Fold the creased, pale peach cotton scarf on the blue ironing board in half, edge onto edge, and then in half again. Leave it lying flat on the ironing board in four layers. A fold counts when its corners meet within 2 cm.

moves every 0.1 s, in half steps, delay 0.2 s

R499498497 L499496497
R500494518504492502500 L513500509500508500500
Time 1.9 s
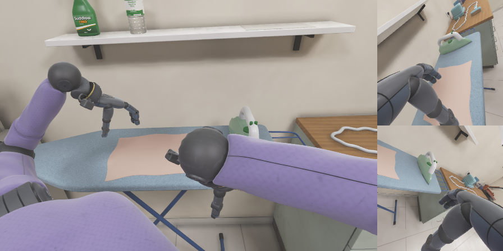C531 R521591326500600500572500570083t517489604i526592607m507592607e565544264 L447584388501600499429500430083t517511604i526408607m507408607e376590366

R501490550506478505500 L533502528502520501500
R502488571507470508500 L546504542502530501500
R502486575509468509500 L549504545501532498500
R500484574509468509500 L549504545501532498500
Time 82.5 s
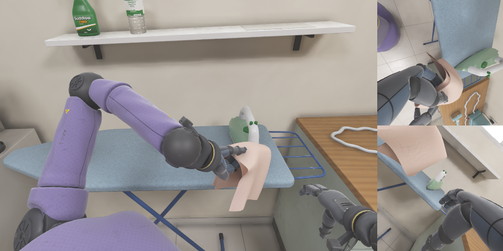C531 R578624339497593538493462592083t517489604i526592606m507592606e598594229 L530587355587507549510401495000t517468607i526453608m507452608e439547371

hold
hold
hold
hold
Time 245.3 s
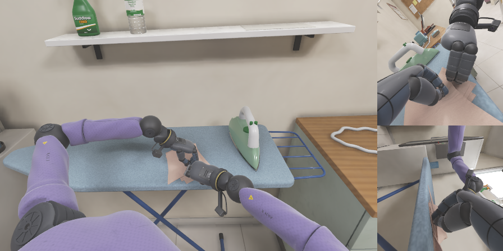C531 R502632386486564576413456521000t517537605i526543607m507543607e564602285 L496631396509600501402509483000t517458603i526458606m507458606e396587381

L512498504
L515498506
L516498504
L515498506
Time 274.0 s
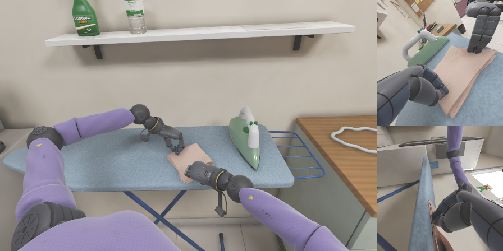C531 R502632385486564576413456521000t517537605i526543607m507543607e564602285 L483631416509600501402509483000t517458603i526458606m507458606e392588379

hold
hold
hold
hold
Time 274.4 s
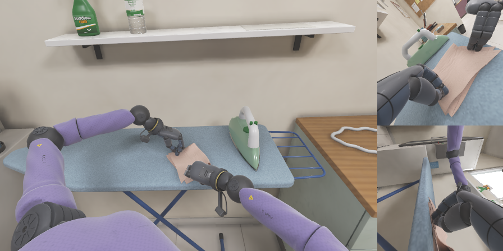C531 R502632385486564576413456521000t517537605i526543607m507543607e564602285 L483631417509600501402509483000t517458603i526458606m507458606e392588379

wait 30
L498472499e503498504
L500446496e504492502
L517446480e511488506
L536462460
L550484451
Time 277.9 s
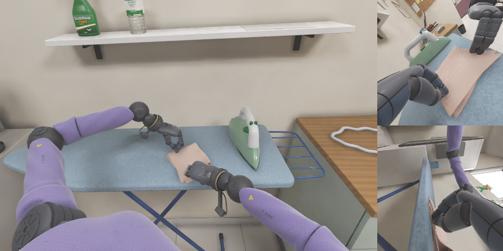C531 R502632386486564576413456521000t517537605i526542606m507542607e564601285 L483625417509600501402509482000t517458603i526458606m507458606e393587379

L556494452t501491496i500508494m500504497
L558504453t500494497i500506496m500502498
L556506457t500496498i500505497m500502499
L547506466t500494496i500507496
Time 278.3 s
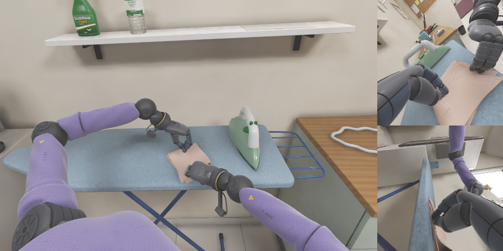C531 R502632386486564576413456521000t517537605i526542607m507542607e564602285 L494622407509600501402509483000t517458603i526457607m507457607e399583381

L533506474t499498498i500504498m500502499
L516502486t499503500i500501500m500500501
Lt499503500
Li500501500
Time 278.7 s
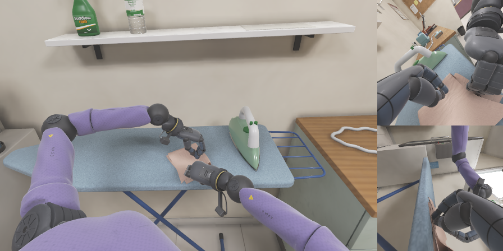C531 R502632385486564576413456521000t517537605i526542607m507542607e564602285 L503624401509600501402509483000t517460603i526456607m507456607e404580383

hold
Lt500502500i500500499m500499500
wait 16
Lm500499501
hold
hold
Lt500502500
hold
hold
hold
hold
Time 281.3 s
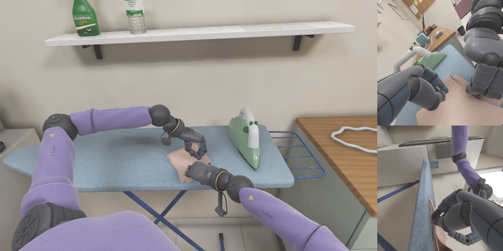C531 R502632385486564576413456521000t517537605i526542607m507542607e564602285 L503624401509600501402509483000t517463602i526455607m507455607e404580383

hold
Lt500501501
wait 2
Li500501500
Lm500499500
L502502496
L504510493i500501499
R499502497 L506518492t499500500
R496502498 L506520492
R492502498 L506522492
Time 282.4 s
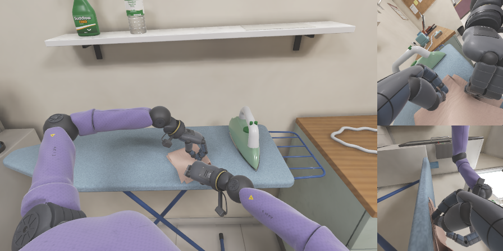C531 R502632386486564576413456521000t517537605i526542606m507542606e564601285 L504627400509600501402509483000t517463602i526455607m507455607e404581383

R490502497 L506522492
R488502498 L507516495t500500501i500503499m500502500
R488502498 L507506499t501489497i500511495m500506498
R490502497 L508498502t503477489i500519489m500511495
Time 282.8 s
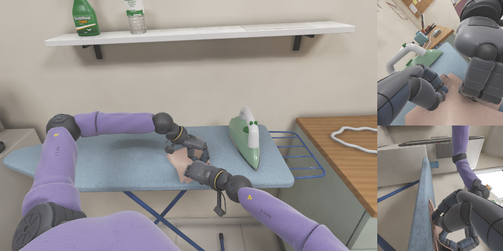C531 R501632386486564576413456521000t517537605i526542606m507542606e563601286 L505631399509600501402509483000t516462602i526455607m507455607e406581384

R493502496 L510498503t505469481i500523483m500513492e512504506
L508498502t505470482
Li500522484m500512493
L502490496
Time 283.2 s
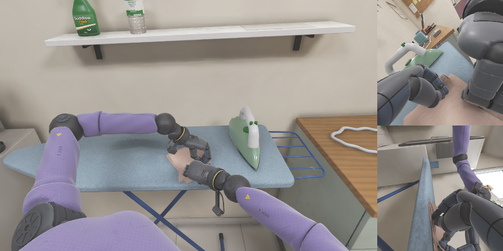C531 R501632386486564576413456521000t517537605i526542606m507542606e563600286 L507631400509600501402509483000t517458603i526458606m507458606e408581384

L504474497t505472482i500522484m500512493
L506464501
L513466505t505472482
L519482507
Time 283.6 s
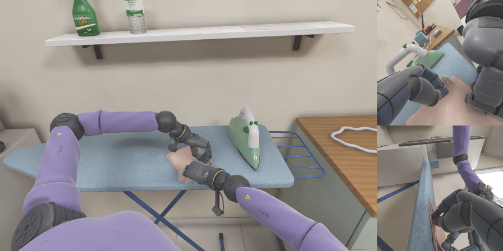C531 R500632386486564576413456521000t517537605i526542606m507542606e563600286 L508626401509600501402509483000t517458603i526458606m507458606e408580384

L518506505
L512526502
L509532500t501490496i500508495m500503498
L506524497t505472482i500522484m500513493
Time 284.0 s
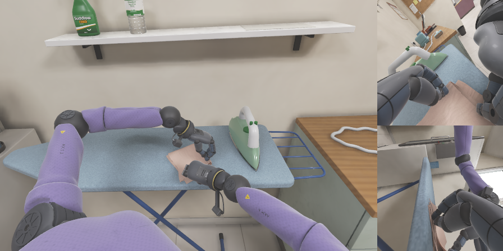C531 R500632386486564576413456521000t517537605i526542606m507542606e563600286 L511628402509600501402509483000t517458603i526458606m507458606e412579385

L503512495
L499494497
L496480498
L498468499
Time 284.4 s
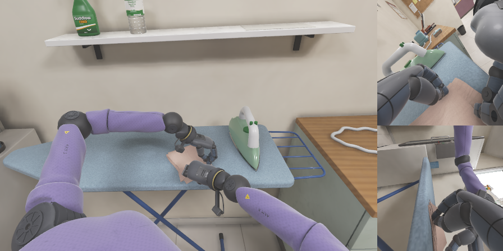C531 R500632386486564576413456521000t517537605i526542606m507542606e563600286 L512631402509600501402509483000t517457603i526458606m507458606e413580386

L498464499
L498464499
L498464499
L499470497
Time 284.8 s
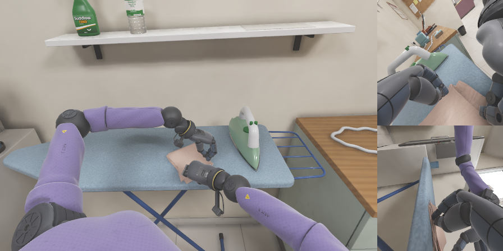C531 R500632386486564576413456521000t517537605i526542606m507542606e563600286 L512625402509600501402509483000t517457603i526458606m507458606e413578385

L499482497t500496498i500504497m500501499
Lt500499499i500502498m500500499
Lt499501499i500501499m500499500
Lt500499498i500504498m500502499
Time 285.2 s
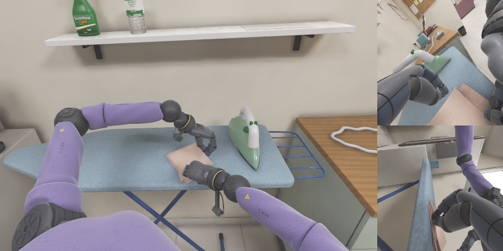C531 R500632386486564576413456521000t517537605i526542606m507542606e563600286 L512621403509600501402509483000t517459603i526456607m507456607e412577385

Lt500503500i500501500m500501500
Lm500500501
Lm500499500
Lt500502500
hold
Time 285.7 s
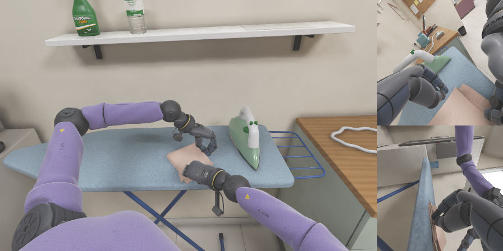C531 R500632386486564576413456521000t517537605i526542606m507542606e563600286 L512621403509600501402509483000t517461602i526456607m507456607e412577385

Lm500499500
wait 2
Li500499500
Lt501502500i500499500
Li500499500
Li500500501
Li500500501m500499501
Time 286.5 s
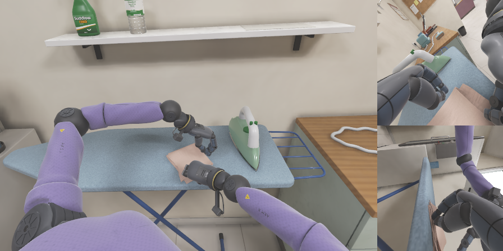C531 R500632386486564576413456521000t517537605i526542606m507542606e563600286 L512621403509600501402509483000t517461602i526455607m507455607e412577385

hold
Lt500502501
Li500500499
hold
Li500501499
hold
Lt501500501
Lm500501500
hold
Lt501500500
hold
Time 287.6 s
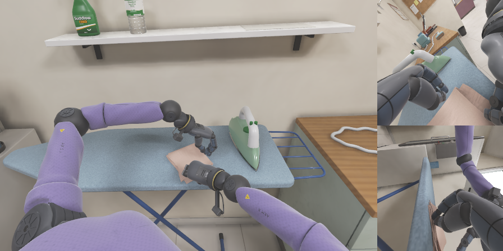C531 R500632386486564576413456521000t517537605i526542606m507542606e563600286 L512621403509600501402509483000t517462603i526455607m507455607e412577385

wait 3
Lm500501499
hold
hold
Lm500502499
L492496512
L477494535
L468494553
L465492559
L465494559
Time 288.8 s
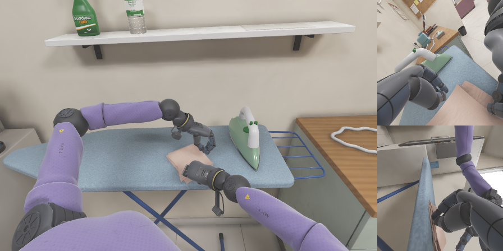C531 R500632386486564576413456521000t517537605i526542606m507542606e563600286 L509621408509600501402509482000t517462603i526455607m507455607e411578384

L464500556e497520505
L471508548
L480514535
L488516519
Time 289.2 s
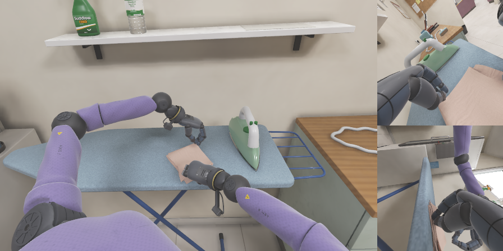C531 R500632386486564576413456521000t517537605i526542606m507542606e563600286 L501622422509600501402509483000t517462603i526455607m507455607e409582385

L496520503m500503499
L501518494
L505516491e506494501
L505514491t501494498i500506497m500506498e506494501
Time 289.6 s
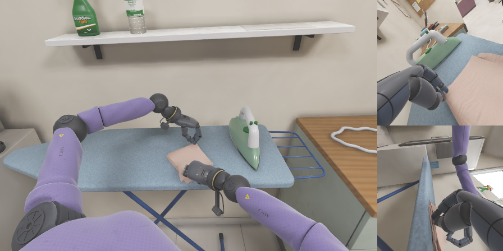C531 R500632386486564576413456521000t517537605i526542606m507542606e563600286 L500626424509600501402509482000t517463603i526455607m507455607e409583385

L503514490t503481492i500515491m500511495e506498501
L503518490t505470483i500523484m500515492
L503516490t505470482i500523483
L502512492
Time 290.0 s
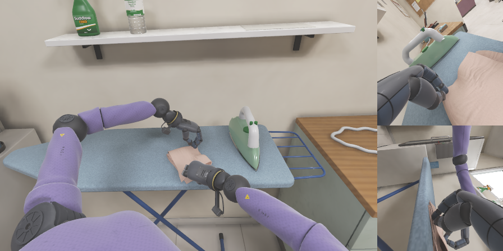C531 R500632386486564576413456521000t517537605i526542606m507542606e563600286 L500629423509600501402509482000t517460602i526457607m507457607e409582385

hold
Li500522484
Lt505472483
hold
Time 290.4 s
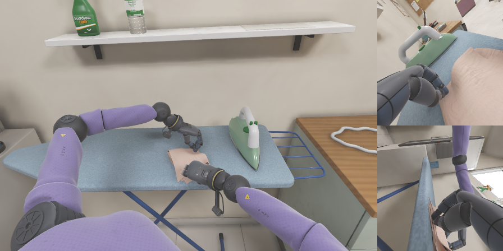C531 R500632386486564576413456521000t517537605i526542606m507542606e563600286 L501632422509600501402509482000t517458603i526458606m507458606e409583385

hold
Lt505472482
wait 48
R497482494 L502498496
R499464493 L501500498
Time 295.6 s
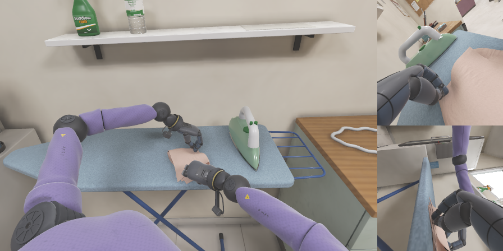C531 R500632386486564576413456521000t517537605i526542606m507542606e563600286 L501632422509600501402509482000t517457603i526458606m507458606e409583385

R510464507 L499500497
R520476522
R524484533
R525488535t501505498i500498498m500500499
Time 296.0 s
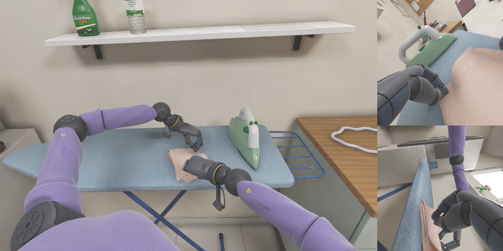C531 R502626388486564576413456521000t517537605i526542606m507542606e562598287 L501632422509600501402509482000t517457603i526458606m507458606e409583385

R521492529t500501500i500501500m500501500
R517496520t500499500m500502500
R517500515t500500499i500499499
R520508513i500499499
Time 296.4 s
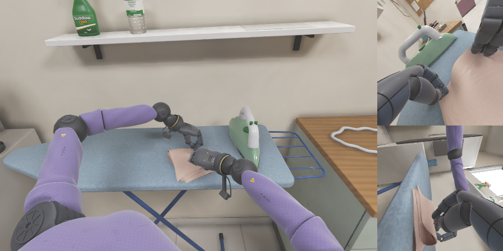C531 R507625395486564576413456521000t517536605i526544607m507544607e557601290 L501632422509600501402509482000t517457603i526458606m507458606e409583385

R524512510t500502499m500500499
R523514507
R524516506t500504499i500495498m500497499
R521516502t501508497i500492497m500495499
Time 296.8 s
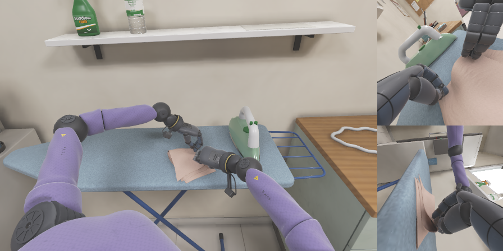C531 R512628398486564576413456521000t517537604i526544606m507544606e554605291 L501632422509600501402509482000t517457603i526458606m507458606e409583385

R517514498t501510496i500490496m500494498
R512508495t501511496
R508504493m500495498
R506500488
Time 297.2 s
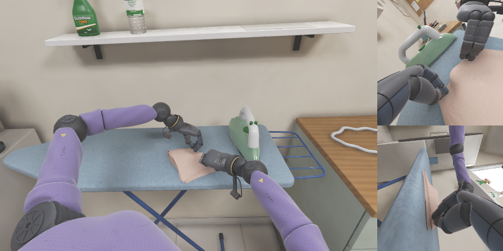C531 R516632398486564576413456521000t517537604i526542606m507542606e554608291 L501632422509600501402509482000t517457603i526458606m507458606e409583385

R507500486
R507500486
hold
hold
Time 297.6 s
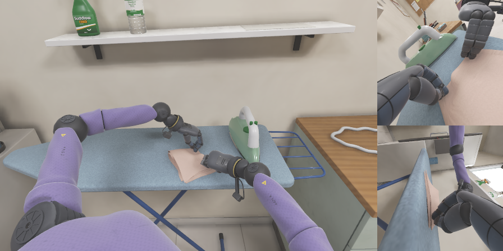C531 R517632397486564576413456521000t517537604i526543607m507543607e557608289 L501632422509600501402509482000t517457603i526458606m507458606e409583385

R503500495
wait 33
L499488497
L499476497
L500466496
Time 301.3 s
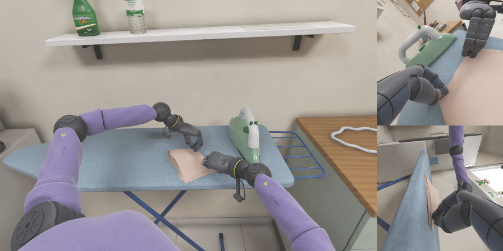C531 R517632397486564576413456521000t517537604i526543607m507543607e557608289 L501632422509600501402509482000t517457603i526458606m507458606e409583385

L498464495
L489458490
L479452485
L465466473t501496499i500505497m500502499
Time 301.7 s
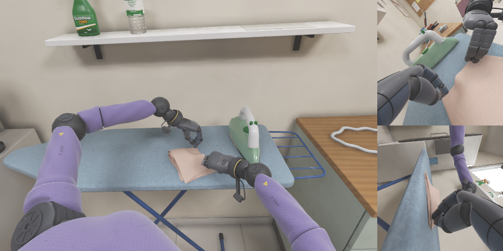C531 R517632397486564576413456521000t517537604i526543607m507543607e557608289 L500625422509600501402509482000t517457603i526458606m507458606e408581384

L455484465t500499499i500503498m500501499
L457496469t499502500i500501499m500499500
L470496475t499501499m500501499
L485496485t499502500i500502499m500501500
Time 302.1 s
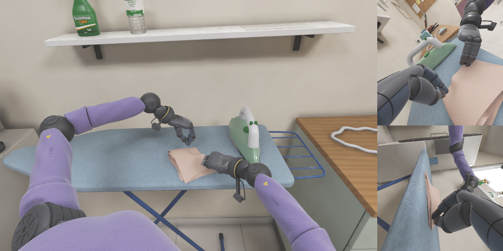C531 R517632397486564576413456521000t517537604i526542607m507542607e557608289 L491620416509600501402509482000t517459603i526455607m507455607e399582381

Lt499502500i500501499m500501500
Lt499502500
Lt499502500m500500499
Lm500500499
Lt499502500i500501500m500499500
hold
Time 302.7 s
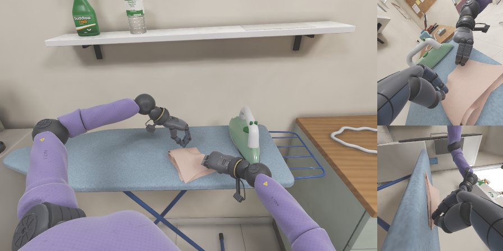C531 R517632397486564576413456521000t517537604i526542607m507543607e557608289 L490620415509600501402509483000t517461602i526455607m507455607e397583380

Lt500503500i500501500
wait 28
L491506495
L485516494
L482522495
L483520498
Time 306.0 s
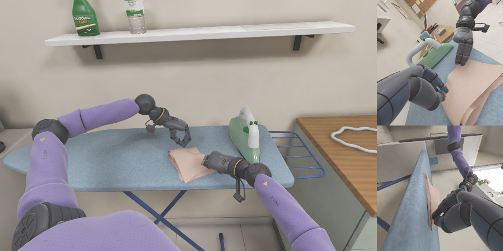C531 R517632397486564576413456521000t517537604i526542607m507542607e557608289 L488622415509600501402509483000t517462602i526455607m507455607e395584380

L485520503
L488520510
L491522513t500495499i500507497m500503499
L492522512t502482493i500516491m500509496
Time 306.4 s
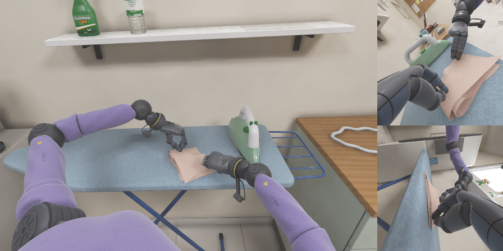C531 R517632396486564576413456521000t517537604i526543607m507543607e557608289 L485626415509600501402509483000t517462602i526455607m507455607e393586379

L494516508t504471484i500523484m500513493
L495510504t505471483i500523484m500513493
L498504499i500522484
L499498497t504473483m500512493
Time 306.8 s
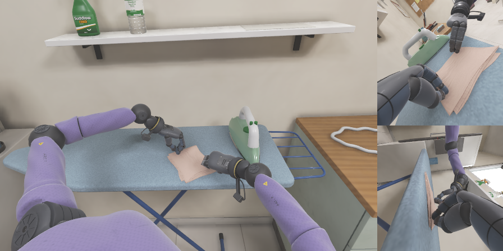C531 R517632397486564576413456521000t517537604i526542607m507542607e557608289 L484631418509600501402509482000t517458602i526458606m507458606e393587379

L499490497i500522484m500512493
L499480497t505472483m500513493
L499474497
L499470497t505472482
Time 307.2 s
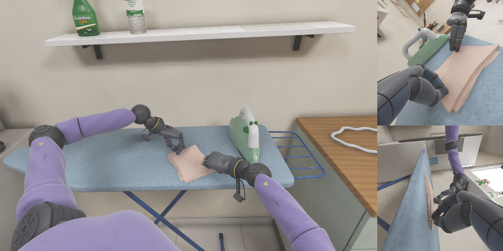C531 R517632397486564576413456521000t517537604i526542607m507542607e557608289 L483631418509600501402509482000t517458603i526458606m507458606e393587379

L499458497
L500448496m500513492
L500462496t500497498i500505497m500501499
Lt500499499i500503498
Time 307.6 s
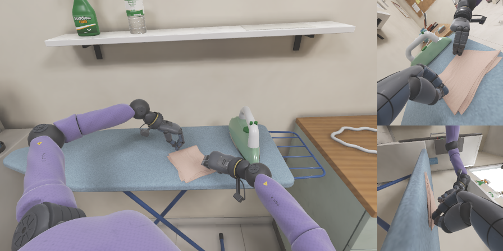C531 R517632396486564576413456521000t517537604i526542607m507542607e557608289 L483622418509600501402509483000t517457603i526458606m507458606e393585379

Lt499499498i500503498m500501499
Lt500495496i500507496m500503498
Lt500498498i500505498m500502499
Lt499503500i500501500m500499500
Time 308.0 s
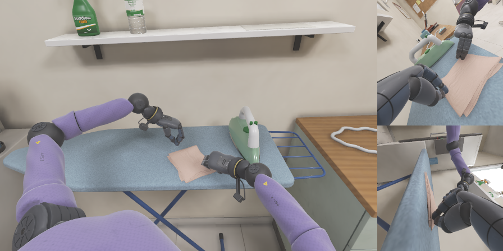C531 R517632397486564576413456521000t517537604i526542607m507542607e557608289 L483621418509600501402509482000t517459603i526456607m507456607e393585379

Li500500501m500499501
Lt500503500
hold
Lm500499500
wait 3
Li500499500
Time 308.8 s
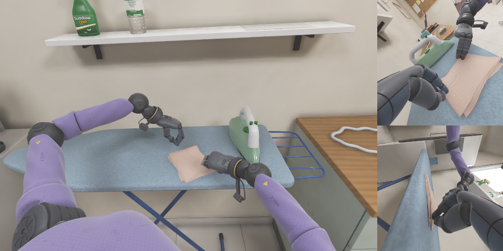C531 R517632396486564576413456521000t517537604i526542607m507542607e557608289 L483621418509600501402509483000t517462602i526456607m507456607e393585379

hold
Lt500502501
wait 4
Lt500502500
hold
hold
Lm500498501
Lt500502501
hold
Lm500499500
Lt500501501
hold
Li500501500
Lt499500500m500501500
hold
Li500502499
hold
Lt500500501
hold
R502496496 Li500502499
R500486496
R499474493
R494466486
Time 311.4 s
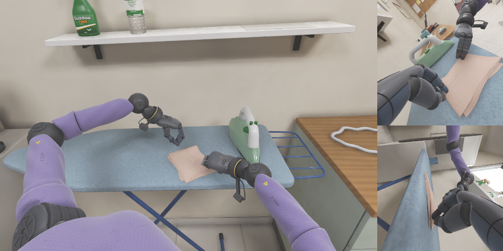C531 R517631397486564575413456521000t517537604i526542607m507542607e557607289 L483621418509600501402509483000t516463603i526455608m507455608e393585379

R487470477
R475484469
R466496462t501506498i500496497m500499498
R459500461t501500500i500500499m500501500
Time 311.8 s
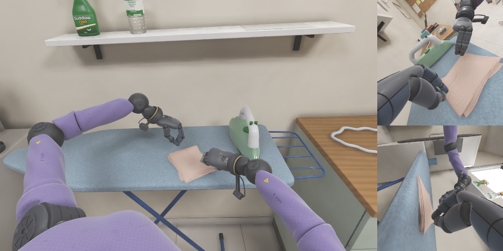C531 R515626394486564576413456521000t517537605i526542606m507542606e562603287 L483621418509600501402509483000t516463603i526455608m507455608e393585379

R463504463i500501500m500501500 Li500503499
R472516472t501501499i500499499
R481524479i500499499
R490526488 Lt499499500
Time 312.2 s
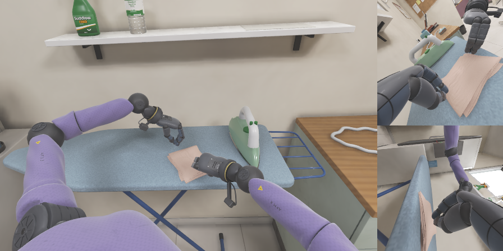C531 R507627387486564576413456521000t517536605i526544607m507544607e565599284 L483621418509600501402509483000t516463603i526455608m507455608e393585379

R497522494
R499510497
Rt501504499i500495498m500497499 Li500503498
R496502500t501509497i500492496m500495498
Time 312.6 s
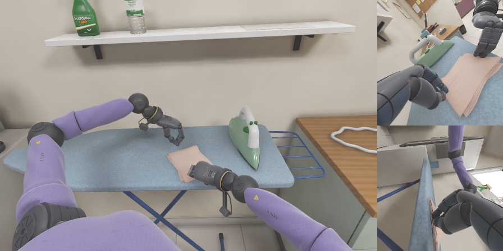C531 R505632385486564576413456521000t517536604i526544606m507544606e566602284 L483621418509600501402509482000t516462603i526455608m507455608e393585379

R492502503t501511496i500491496m500494498
R489502503
R487502504i500492496
R487502504
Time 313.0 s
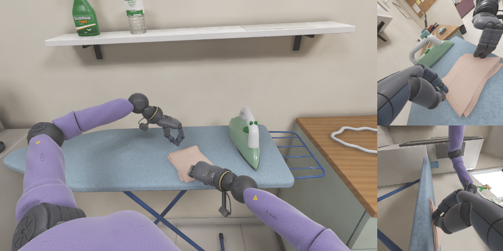C531 R505632386486564576413456521000t517537604i526542606m507542606e565602285 L483621418509600501402509483000t516462603i526455608m507455608e393585379

R487504503 Lt500500499
hold
hold
Li500504498
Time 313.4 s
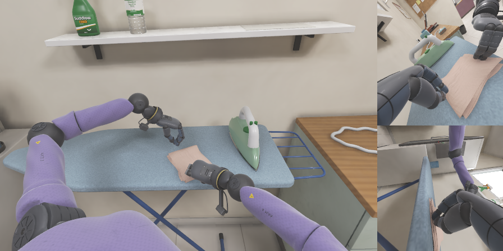C531 R503632387486564576413456521000t517537604i526541606m507541606e563602286 L483621418509600501402509483000t516462603i526455608m507455608e393585379

hold
R497500496 L500496491t500501501i500503499m500499500
R500488496 L499498472500494504500t499509502i500494500m500491501
R505480494 L496500455497490510500t499522502i500482500m500479502
R514484489i500492496 L495500448496488512500t499527501i500477499m500477501e492508498
